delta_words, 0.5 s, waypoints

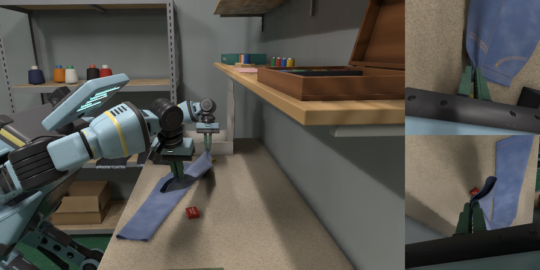R -75 348 806, 10 94 32, -98 3 21, 4. L 19 451 1374, -3 94 -33, -99 1 11, 7. Base. Camera 561, 0 27 96, 100 1 0

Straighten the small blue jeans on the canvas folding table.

R left 11 up 1 away 2 ccw 2 close 2 L left 7 up 1 away 2 cw 3 open 1
